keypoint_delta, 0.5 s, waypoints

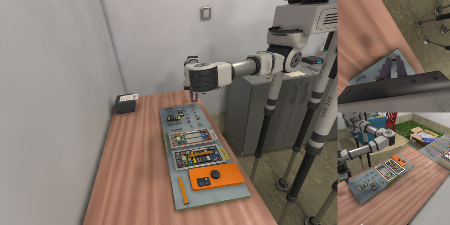R 100 499 920, 0 100 0, 97 0 -26, 15. Base. Camera 544, -6 53 85, 99 11 0

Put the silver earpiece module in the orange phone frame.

R440493353511501512486501486 B500500500
